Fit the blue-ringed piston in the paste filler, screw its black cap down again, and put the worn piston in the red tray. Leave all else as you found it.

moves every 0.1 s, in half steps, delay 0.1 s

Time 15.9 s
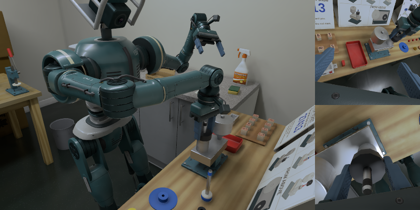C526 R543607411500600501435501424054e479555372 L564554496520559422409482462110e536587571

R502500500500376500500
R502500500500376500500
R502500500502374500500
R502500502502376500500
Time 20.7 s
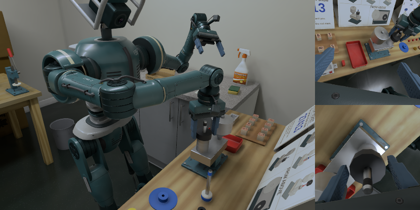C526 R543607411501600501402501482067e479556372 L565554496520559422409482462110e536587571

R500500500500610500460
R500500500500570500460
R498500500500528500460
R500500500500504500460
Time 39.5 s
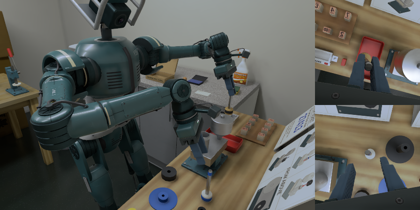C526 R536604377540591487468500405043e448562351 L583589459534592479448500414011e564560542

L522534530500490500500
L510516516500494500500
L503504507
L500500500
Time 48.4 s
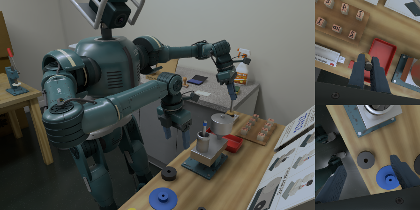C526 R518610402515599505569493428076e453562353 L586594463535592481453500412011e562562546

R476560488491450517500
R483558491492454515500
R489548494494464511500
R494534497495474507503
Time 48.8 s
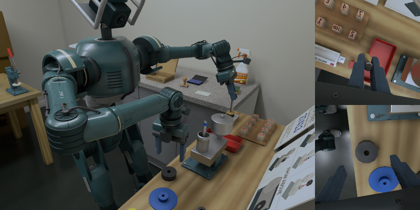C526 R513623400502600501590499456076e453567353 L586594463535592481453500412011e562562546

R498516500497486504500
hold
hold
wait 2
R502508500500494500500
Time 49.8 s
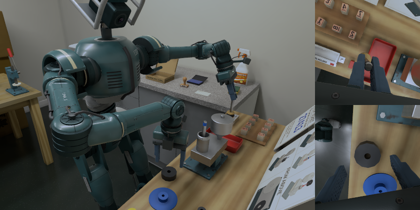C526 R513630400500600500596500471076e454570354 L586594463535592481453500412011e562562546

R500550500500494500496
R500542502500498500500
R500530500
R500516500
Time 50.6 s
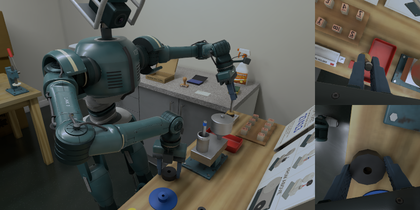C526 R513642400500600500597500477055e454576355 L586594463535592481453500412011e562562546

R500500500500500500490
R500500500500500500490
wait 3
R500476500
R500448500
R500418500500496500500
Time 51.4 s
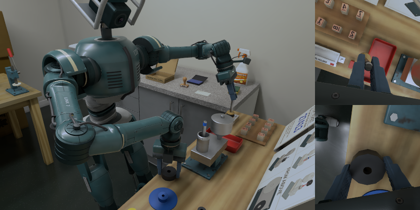C526 R513639400500600500597499477055e454574355 L586594463535592481453500412011e562562546

R502398500500492500500e501446492
R512388502502488500500e509440497
R524388502502486500500e519438505
R542394505500486502500e536446518
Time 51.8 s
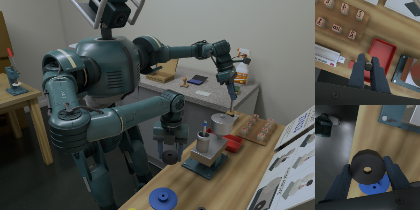C526 R514621400501600500598499482055e454565354 L586594463535592481453500412011e562562546

R555402509500486502500e545452525
R565404510500486500500
R569410509500486500500
R576424508500484500500
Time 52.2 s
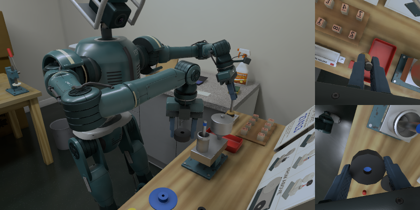C526 R527597401500600501600500494055e466552361 L586594463535592481453500412011e562562546

R580440509500484498500
R569468509498488498500
R552492506498492498500
R528504502
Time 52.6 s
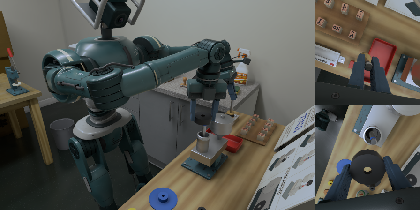C526 R540586403500600501600500503055e475547369 L586594463535592481453500412011e562562546

hold
R500502500500500500500
hold
hold
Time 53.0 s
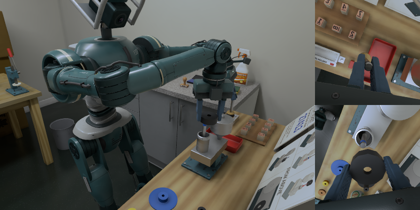C526 R544587404500600500600500505055e477547372 L586594463535592481452500412011e562562546

R497502518
R496508536
R496516538
R498526528
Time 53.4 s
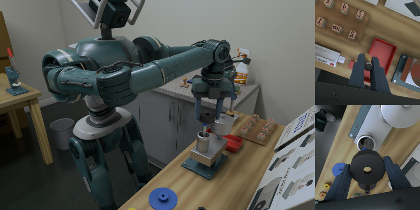C526 R543588408500600500600500505055e478547373 L586594463535592481453500412011e562562546

R498530514500500498500
R499530504
R498528500
R500526500
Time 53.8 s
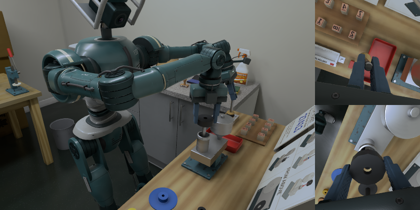C526 R543595411501600500600499505055e479551373 L586594463535592481453500412011e562562546

R500532500
R500540500
R500538500
R500532500
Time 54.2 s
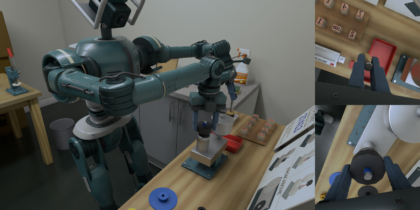C526 R543603411501600500600499505055e479555372 L586594463535592481453500412011e562562546

R500526500
R500520500500508500500
R500512500500546500500
R498504500500586500500
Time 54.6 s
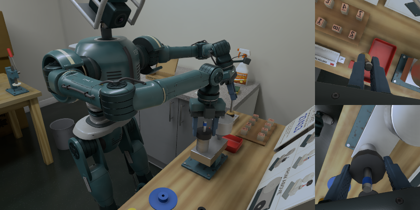C526 R543606411501600501600499492055e479557372 L586594463535592481453500412011e562562546

R498504500500606500500
R498504500500612500500
R498504500500614500500
R498504500500612500500
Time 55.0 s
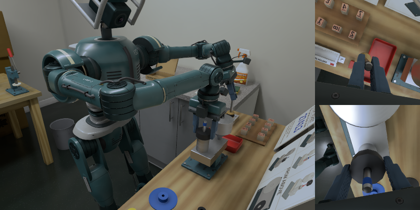C526 R543606411501600500572500431055e479557372 L586594463535592481453500412011e562562546

R498504500500612500500
R498504500500614500500
R498504500500614500500
R498504500500614500500
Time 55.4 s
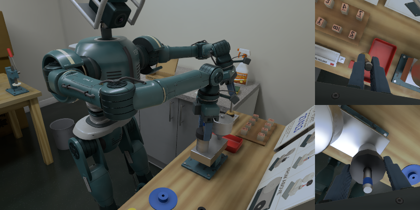C526 R543606411501600500489500401055e479556372 L586594463535592481453500412011e562562546

R498504500500612500500
R498504500500614500500
R498504502502614500500
R498504502502614500500
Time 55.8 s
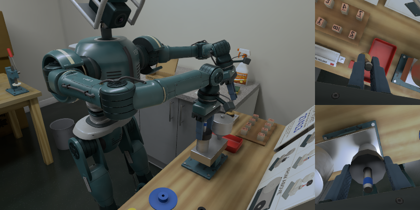C526 R543606411501600500427501431055e479556372 L586594463535592481453500412011e562562546

R498504502500614500500
R498504502500614500500
R498504502500614500500
R498504502500606498500
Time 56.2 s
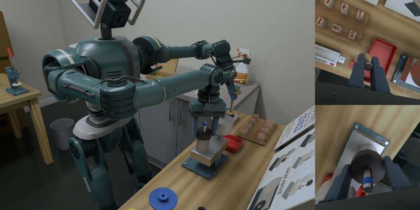C526 R543607411500600500401500516055e479556372 L586594463535592481453500412011e562562546

R498504502500574498500
R498504502500540498500
R500504500500520498500
R500504500500516500500
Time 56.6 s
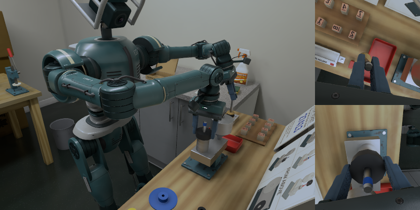C526 R543607411500600500413500549055e479556372 L586594463535592481453500412011e562562546

R500504500500516500500
R498504500500514500500
R498504500500514500500
R498504500500516500500
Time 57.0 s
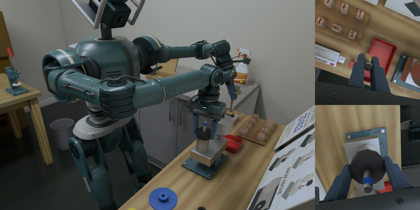C526 R543607411500600501420500559055e479556372 L586594463535592481453500412011e562562546

R500504500500516500500
R500504500500514500500
R500504500500514500500
R500504500500516500500
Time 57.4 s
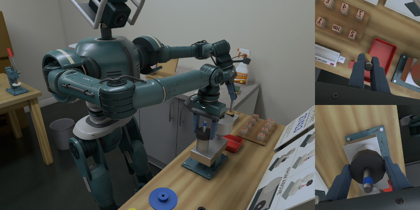C526 R543607411500600501426500567055e479556372 L585594463535592481453500412011e562562546

R498506514e503456509
R495508517500508502500e502388527
R497506504500514500500e495354544
R498504498500514500500e494402538
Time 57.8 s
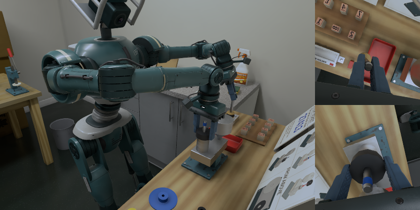C526 R543607411501600500432500573055e478545374 L585594462535592481452500412011e563562546

R498504498500508500500
hold
hold
R500500500
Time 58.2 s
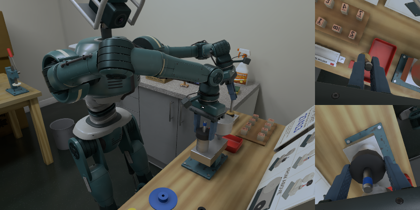C526 R543607411501600501435500576055e478533379 L586594463535592481453500412011e562562546

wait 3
R498502498500500500512
R498504498500502500500
hold
R500500500500492500500
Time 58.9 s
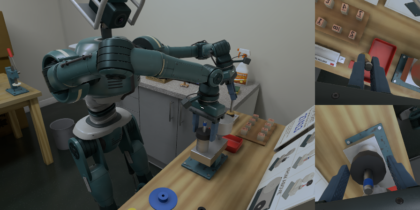C526 R543607411501600501436500577067e478533378 L586594463535592481453500412011e562562546

R500500500500450500500
R500500500500406500500
R500500500500384500500
R500500500500378500500
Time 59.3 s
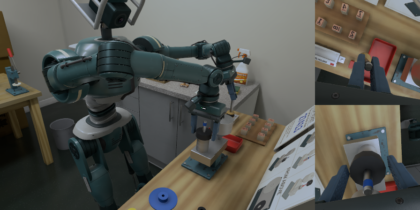C526 R543607411501600501409500541067e478536377 L586594463535592481452500412011e562562546

R500500500498378500500
R500500500498380500500
R500500500500378500500
R500500500500376500500
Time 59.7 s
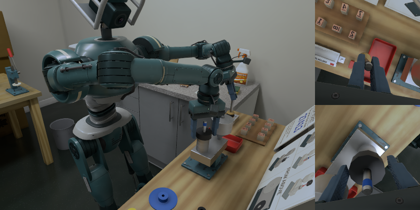C526 R543607411501600500406501466067e478539375 L586594463535592481453500412011e562562546

R500500500500376500500
R500500502500378500500
R500500500500380500500
R500500500500378500500
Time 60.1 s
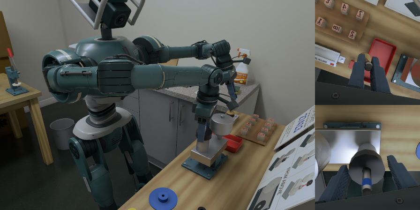C526 R543607411501600500468501405067e478543374 L586594463535592481453500412011e562562546

R500500500500378500500
R500500500500378500500e500508498
R500500500500378500500
R500500500500378500500
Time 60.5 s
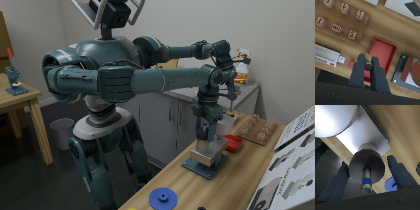C526 R543607411501600501562500421067e478546373 L586594463535592481453500412011e562562546

R500500500500378500500
R500500500500378500500
R500500500500376500500
R500500500500378500500
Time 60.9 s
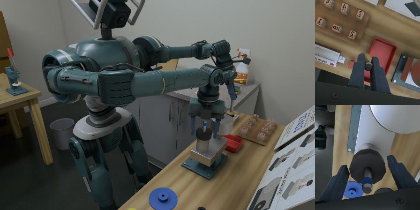C526 R543607411501600501600499498067e478549372 L586594463535592481453500412011e562562546

R500500500500378500500
R500500500500380500500
R500500500500378500500
R498500500498378500500e500500500
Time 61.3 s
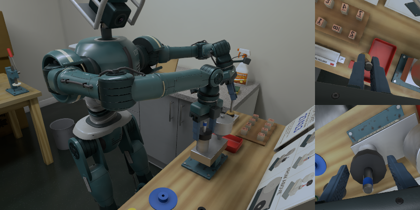C526 R543607411501600501573499568067e478551372 L586594463535592481453500412011e562562546

R498500500498380500500
R500498500500388500460
R500500500500426500460
R500500500500470500460
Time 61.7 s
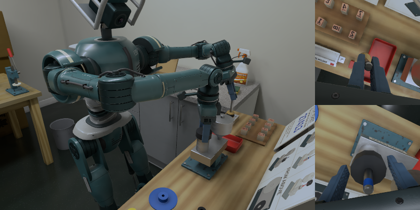C526 R543607411501600501488500599060e478552372 L586594463535592481453500412011e562562546

R500500500500494500460
R500500498500500500490
R500500498500502500490
R500500498500502500490
hold
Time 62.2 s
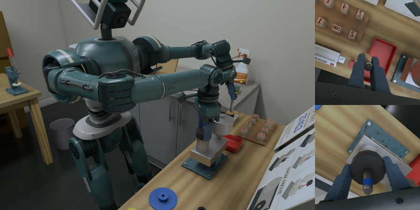C526 R543607411501600501482499598053e478552372 L586594463535592481453500412011e562562546

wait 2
R500500498500548500500
R500500498500598500500
R500500498500620500500
R500500498500620500500
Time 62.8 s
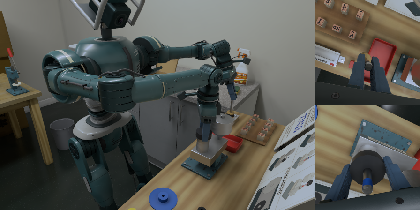C526 R543607411501600501516499599053e478551372 L586594463535592481453500412011e562562546

R500500498500622500500
R500500498500622500500e500486502
R499500496500624500500
R499500496500622500500
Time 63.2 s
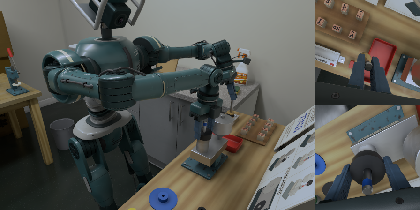C526 R543607411501600500590499543053e478549373 L586594463535592481453500412011e562562546

R499500496500622500500
R499500496500624500500
R499500496500622500500
R497500495500624500500e498484502
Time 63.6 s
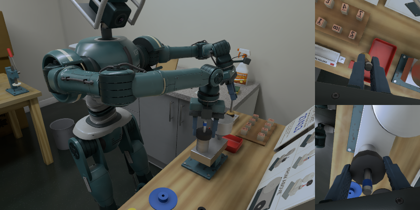C526 R543607411501600500595499469053e478548373 L586594463535592481453500412011e562562546

R497500495500622500500
R497500495500622500500
R496500497500624500500
R496500497500624500500
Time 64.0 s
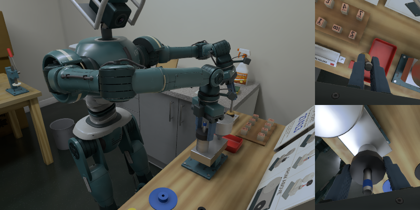C526 R543607411501600500538500407053e478545374 L586594463535592481453500412011e562562546

R496500497500622500500
R496500497500622500500e495478503
R496500497500624500500
R496500497500622500500
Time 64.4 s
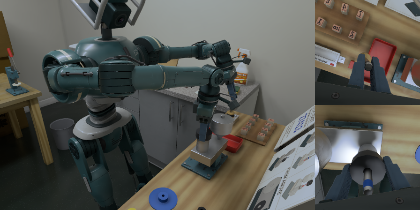C526 R543607411500600501453501412053e478542374 L586594463535592481453500412011e562562546

R496500499500624500500
R496500499500622500500
R496500499500622500500
R498500500500622500500
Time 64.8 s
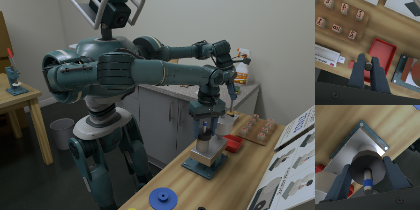C526 R543607411500600501401501490053e478538376 L586594463535592481453500412011e562562546

R498500500500622500500
R498500498500614500513
R498500498500574500500
R500500500500528500500
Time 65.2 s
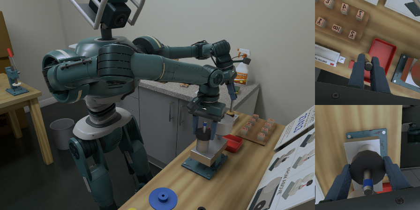C526 R543607411500600501425500566062e478534377 L586594463535592481452500412011e562562546

hold
hold
hold
R500500500500454500500
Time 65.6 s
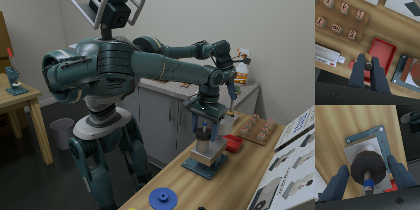C526 R543607411500600501429500570066e478534378 L586594463535592481453500412011e562562546

R500500500500406500500
R500500500500386500500
R500500500500384500500
R500500500500384500500
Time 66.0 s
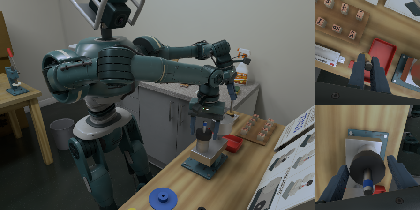C526 R543607411500600501401500514066e478538376 L586594463535592481452500412011e562562546

R498500500500384500500
R500500500500386500500
R500500500500384500500e499508496
R500500500500384498500
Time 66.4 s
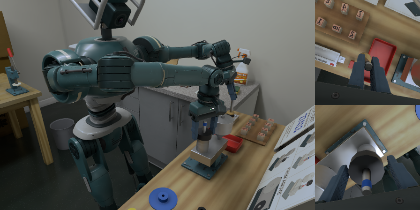C526 R543607411500600501423501436066e478541375 L586594463535592481453500412011e562562546

R500500500500382498500
R500500500500384500500
R500500500500384500500
R500500502500384500500
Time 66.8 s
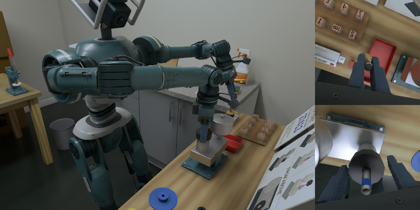C526 R543607411501600501487501401066e478544374 L586594463535592481453500412011e562562546

R500500500500384500500
R500500500500384500500
R500502500500386500500
R500500500500384500500
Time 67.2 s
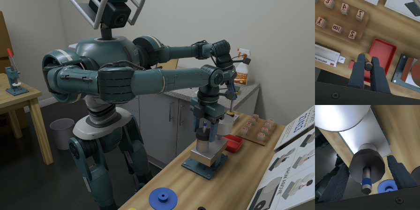C526 R543607411501600501565500424066e478547373 L586594463535592481453500412011e562562546

R500500500500384500500
R500500500500382500500
R500500500500384500500
R500500500500384500500e500500500
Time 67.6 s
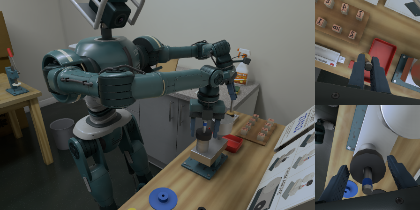C526 R543607411500600501600499509066e478550372 L586594463535592481453500412011e562562546

R500500500500384500500
R500500502500386500500
R500500502500384500500
R500500500500384500500
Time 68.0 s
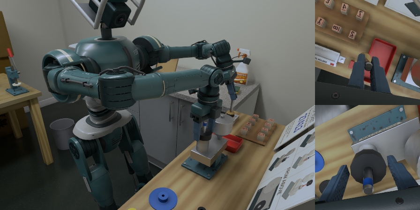C526 R543607411500600501568499573066e478550372 L586594463535592481453500412011e562562546

R500500500500394500460
R498500500500432500460
R500500500500472500460
R500500498500494500490
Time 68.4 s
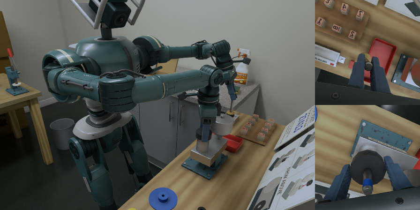C526 R543607411501600501502499600055e478552372 L586594463535592481453500412011e562562546

R500500498500500500490
R500500498500500500490
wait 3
R500500498500548500500
R500500498500594500500
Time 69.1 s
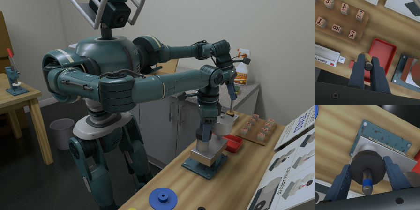C526 R543607411501600501503499600054e478552372 L586594463535592481453500412011e562562546

R500500498500616500500
R498500498500618500500
R498500498500620500500e500484502
R498500498500618500500
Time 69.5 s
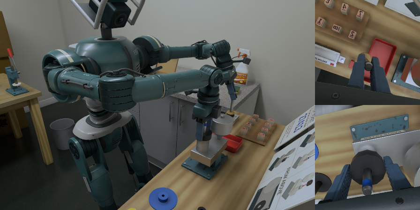C526 R543607411501600501568499573054e478551372 L586594463535592481453500412011e562562546

R499500496500618500500
R499500496500618500500
R499500496500618500500
R499500496500620500500
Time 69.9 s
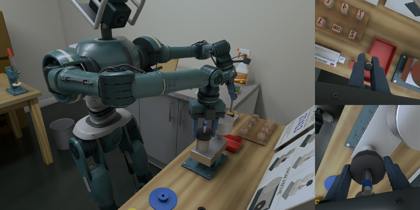C526 R543608411501600501599499488054e478548373 L586594463535592481453500412011e562562546

R497500495500618500500
R497500495500618500500
R496500497500618500500
R496500497500618500500
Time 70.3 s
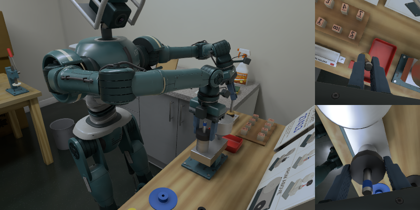C526 R543608411501600501556500417054e478546373 L586594463535592481453500412011e562562546

R496500497500618500500e499482504
R496500497500618500500
R496500497500616500500
R496500497500620500500
